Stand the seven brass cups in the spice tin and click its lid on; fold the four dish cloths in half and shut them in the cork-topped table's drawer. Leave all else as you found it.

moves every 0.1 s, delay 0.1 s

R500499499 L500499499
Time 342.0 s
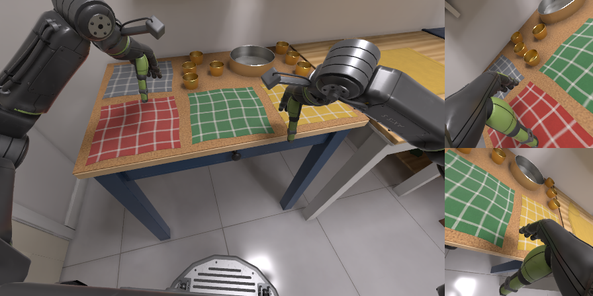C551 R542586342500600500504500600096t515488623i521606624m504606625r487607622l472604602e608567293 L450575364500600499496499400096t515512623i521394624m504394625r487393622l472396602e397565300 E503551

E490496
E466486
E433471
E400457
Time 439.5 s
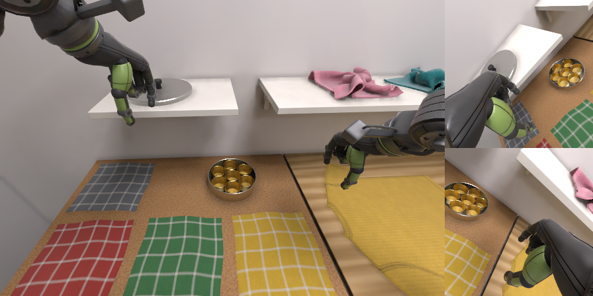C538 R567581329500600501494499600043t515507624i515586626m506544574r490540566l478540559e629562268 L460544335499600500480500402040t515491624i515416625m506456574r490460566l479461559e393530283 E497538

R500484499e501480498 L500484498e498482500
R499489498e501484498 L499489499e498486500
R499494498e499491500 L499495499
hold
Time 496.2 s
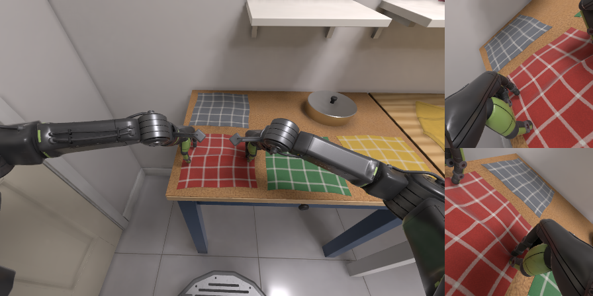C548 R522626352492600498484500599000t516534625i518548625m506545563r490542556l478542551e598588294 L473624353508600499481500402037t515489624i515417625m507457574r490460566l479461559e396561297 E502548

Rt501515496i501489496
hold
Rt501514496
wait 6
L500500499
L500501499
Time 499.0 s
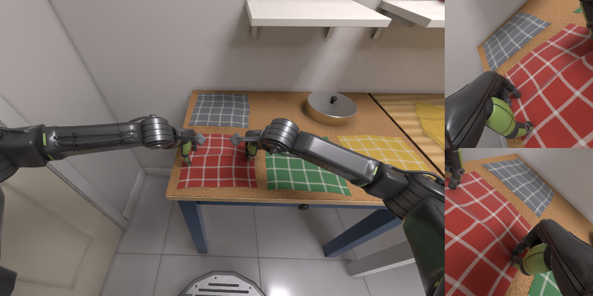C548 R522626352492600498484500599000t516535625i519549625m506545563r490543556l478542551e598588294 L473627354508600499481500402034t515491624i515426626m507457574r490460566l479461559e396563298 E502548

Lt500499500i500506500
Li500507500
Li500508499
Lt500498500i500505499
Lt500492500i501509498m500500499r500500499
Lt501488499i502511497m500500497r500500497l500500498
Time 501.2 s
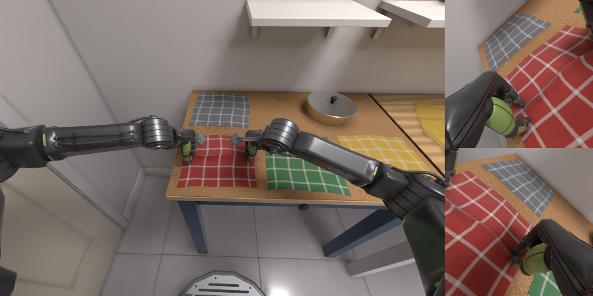C548 R522626353492600499484500599000t516535625i519549625m506545563r490543556l478542551e598588294 L473627353508600498481500402009t515480624i518454623m506457571r490460563l479461557e396563298 E502548

Lt501489498i501504499m500500497r500500497l501499498
Lt500492499m500500497l501500498
Lt500492499i500502500m500500497r500500497l500500498
Lt500492499i500503500m500500497r500500497l500500498
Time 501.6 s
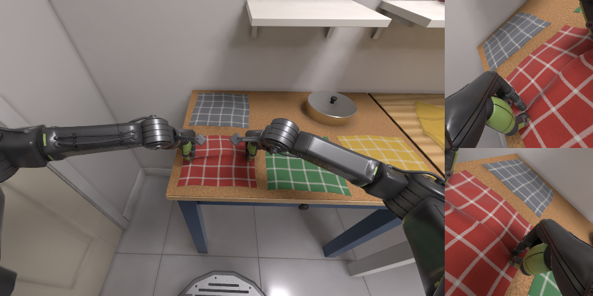C548 R522626353492600498484500599000t516535625i519549625m506545563r490543556l478542551e598588294 L473627354508600498481500402002t515474623i518457622m506457568r490460561l479461555e396563298 E502548

Lt500491498i500504499m500500497l500500498
Lt501490498i501505498m500500497r500499498l500499498
Lt501487498i501506497r500499498l500499498
Lm500499498
Lr499499499l500499499
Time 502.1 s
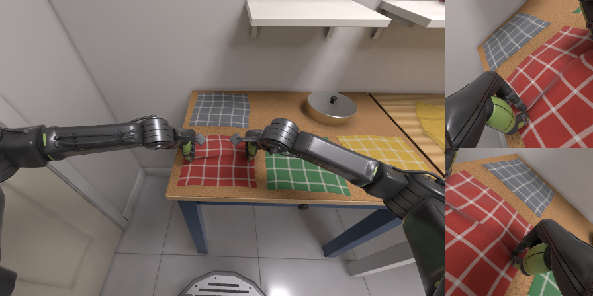C548 R522626353492600499484500599000t516535625i519549625m506545563r490543556l478542551e598588294 L473627354508600498481500402001t515473624i518458622m506456564r490459557l478459552e396563298 E502548

Lm500499499
Lt501488497m500499499r500498499l500499499
R500498500 L499501500
R500497500 L499499500
R500496499 L499497500501500499500
R500494499 L499495499r499499500
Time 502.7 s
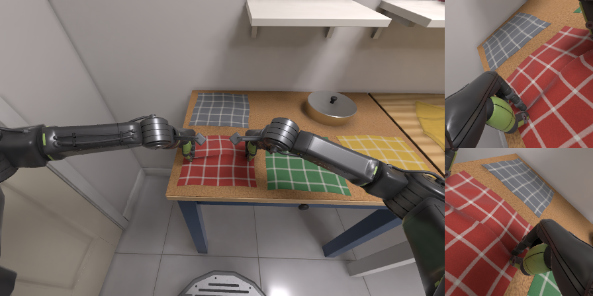C548 R522626352492600498484500599000t516535625i519549625m506545563r490543556l478542551e598588294 L473627353509600499481500402001t515472624i518457623m506455563r490457556l478458551e396563297 E502548

R500491499 L500493499500500500500
R500490499 L501490499
R501489499 L501489499
R501488499 L500488499
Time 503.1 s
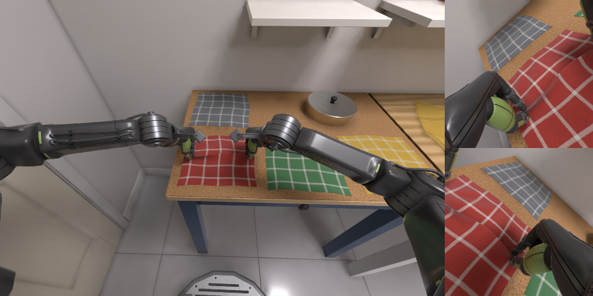C548 R522623352492600499484500599000t516535625i519549625m506545563r490543556l478542551e598587294 L473624353509600498481500402001t515472624i518457623m506455563r490457556l478458551e396562297 E502548

R500488499 L500488499
R499488499 L500488499
R500488499 L500488499
R500490499 L500490499
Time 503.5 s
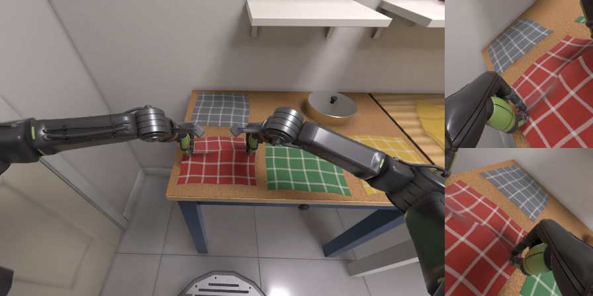C548 R522618352492600499484500599000t516535625i519549625m506545563r490543556l478542551e598585295 L473620353509600499481500402001t515472624i518457623m506455563r490457556l478458551e395560297 E502548

hold
hold
hold
hold
R501495500 L500495500e501495501
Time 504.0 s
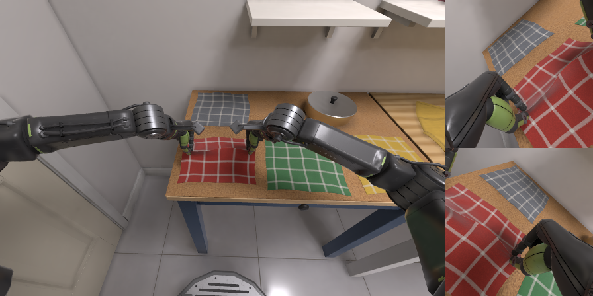C548 R522616352492600499484500599000t516535625i519549625m506545563r490543556l478542551e598584296 L473618353509600498481500402001t515472624i518457623m506455563r490457556l478458551e395559297 E502548

R501490501 L500489500e501493501
R501484502 L500483501e501491501
R501481503 L500480502e500491501
R501478504e499494504 L500477504e501489501
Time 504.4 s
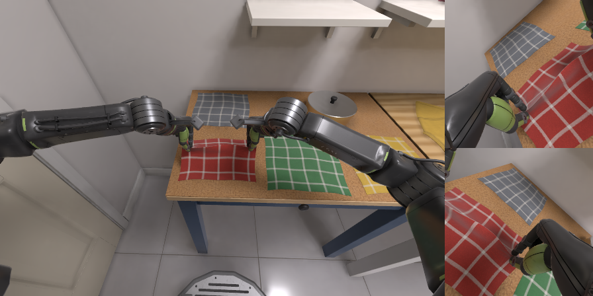C548 R523611354492600499484500599000t516535625i519549625m506545563r490543556l478542551e598581297 L472612354509600498481500402001t515472624i518457623m506455563r490457556l478458551e395556297 E502548

R500477505e497491506 L500476505
R500478506 L500476506
R500478508 L501477507
R501481507 L501480507
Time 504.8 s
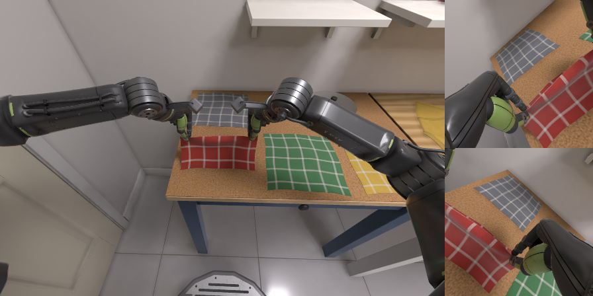C548 R523602357492600499484500599000t516535625i519549625m506545563r490543556l478542551e596576300 L472603357509600498481500402001t515472624i518457623m506455563r490457556l478458551e396551297 E502548

R501483506 L500483507
R500486504 L500486505
R500490502 L500490503
R501494501
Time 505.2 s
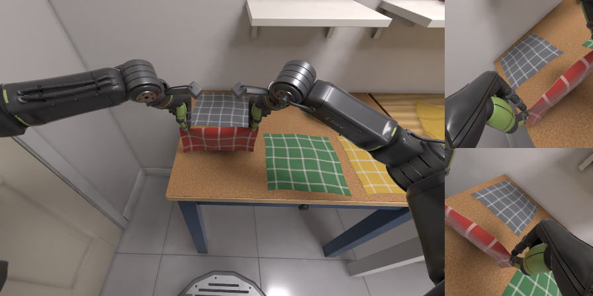C548 R523596359492600498484500599000t516535625i519549625m506545563r490543556l478542551e595573302 L472597360509600498481500402001t515472624i518457623m506455563r490457556l478458551e397549298 E502548

hold
R500499499 L501498499
hold
hold
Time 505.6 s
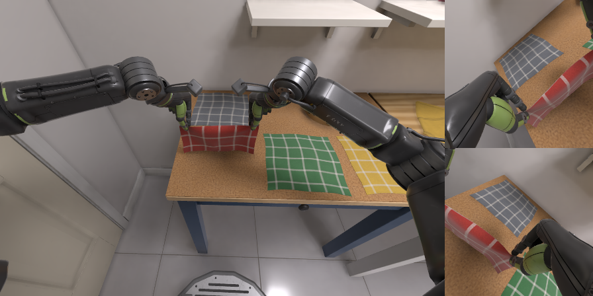C548 R523596359492600499484500599000t516535625i519549625m506545563r490543556l478542551e595573302 L473597360509600498481500402001t515472624i518457623m506455563r490457556l478458551e397549298 E502548

L500499499
hold
hold
hold
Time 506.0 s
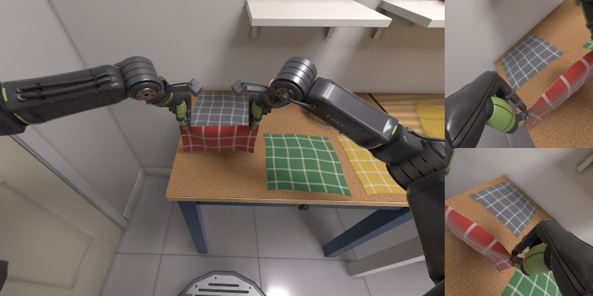C548 R523596359492600499484500599000t516535625i519549625m506545563r490543556l478542551e595573302 L473597360509600498481500402001t515472624i518457623m506455563r490457556l478458551e397549298 E502548

hold
hold
hold
hold
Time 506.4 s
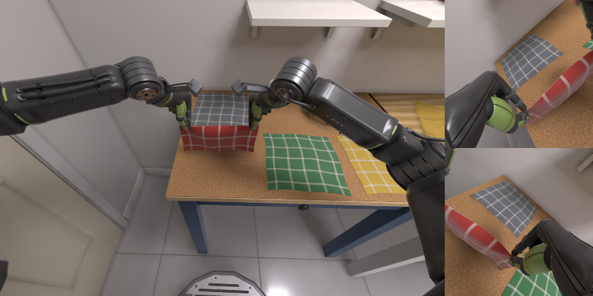C548 R523596359492600499484500599000t516535625i519549625m506545563r490543556l478542551e595573302 L472597360509600498481500402001t515472624i518457623m506455563r490457556l478458551e397549298 E502548

hold
hold
hold
hold
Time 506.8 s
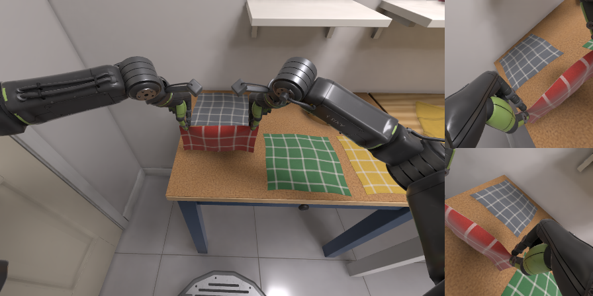C548 R523596359492600499484500599000t516535625i519549625m506545563r490543556l478542551e595573302 L472597360509600498481500402001t515472624i518457623m506455563r490457556l478458551e397549298 E502548

hold
hold
hold
hold
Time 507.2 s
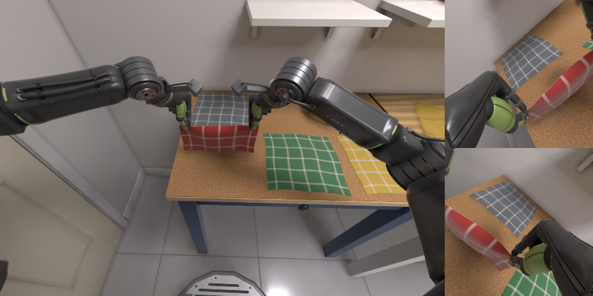C548 R523596359492600499484500599000t516535625i519549625m506545563r490543556l478542551e595573302 L472597360509600498481500402001t515472624i518457623m506455563r490457556l478458551e397549298 E502548

R500500499
R500503497 L500503497
R500507495 L500507495
R501510494 L500510493
R501512493 L500512492
